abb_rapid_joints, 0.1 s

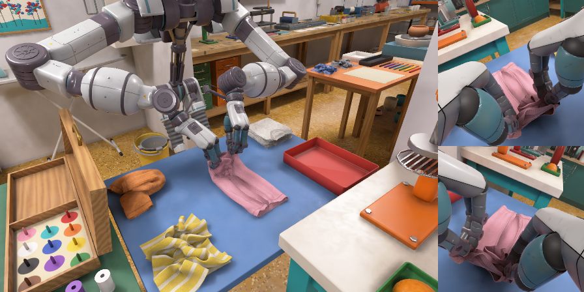R joints 81 68 -84 120 38 -42 68, 637 -231 66, 3 26 -97, 99 11 6, 0, tips 20 53 151, 24 71 154, 5 66 153. L joints 71 23 -72 114 20 -78 77, 625 -144 76, 2 -26 -97, -99 13 -6, 0, tips 22 -53 150, 24 -71 154, 6 -66 152. Torso joints 484. Base. Camera 1302 -621 585, -73 46 -51, 55 83 -5
T_ROB_R: MoveAbsJ [81.3,68.5,-83.5,120.1,38.4,-42.0,68.2], vmax, fine, tool0;
T_ROB_R: g_MoveTo 0.0;
T_ROB_R: Set_thumb [20.2,53.0,150.6];
T_ROB_R: Set_index [24.3,71.0,154.3];
T_ROB_R: Set_middle [5.4,66.1,152.8];
T_ROB_L: MoveAbsJ [71.2,23.5,-72.3,113.9,20.0,-78.2,77.1], vmax, fine, tool0;
T_ROB_L: g_MoveTo 0.0;
T_ROB_L: Set_thumb [22.0,-52.8,150.5];
T_ROB_L: Set_index [24.4,-70.7,153.8];
T_ROB_L: Set_middle [5.8,-66.3,152.2];
Set_torso [483.8];
Set_base [0.0,0.0,0.0];

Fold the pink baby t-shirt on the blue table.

T_ROB_R: MoveAbsJ [84.6,67.3,-83.8,117.8,46.5,-43.4,63.0], vmax, fine, tool0;
T_ROB_R: Set_thumb [25.6,80.4,137.9];
T_ROB_R: Set_index [28.7,47.4,144.2];
T_ROB_R: Set_middle [6.4,58.0,148.8];
T_ROB_L: MoveAbsJ [73.4,22.9,-70.4,111.7,25.6,-78.4,74.7], vmax, fine, tool0;
T_ROB_L: Set_thumb [25.3,-79.1,138.1];
T_ROB_L: Set_index [28.5,-48.7,144.6];
T_ROB_L: Set_middle [6.5,-59.1,148.7];
